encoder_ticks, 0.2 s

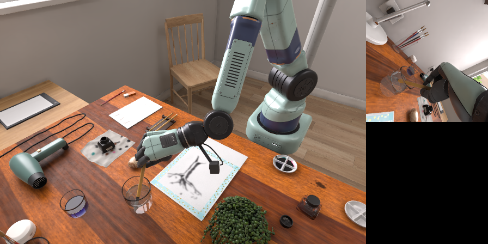R joints 35 31 28 118 46 -52 -61, 556 -215 135, 25 -57 -78, 83 -30 48, 2, tips 17 31 124, 17 53 125, 6 44 66, -10 42 60, -22 41 54. Camera 776 118 601, -59 -49 -64, -62 79 -3
2448,2403,2370,3393,2566,1457,1354,2,17,31,124,17,53,125,6,44,66,-10,42,60,-22,41,54

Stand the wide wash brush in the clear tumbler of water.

2448,2403,2370,3393,2566,1458,1354,0,17,34,123,17,50,123,6,44,66,-10,42,59,-21,41,54
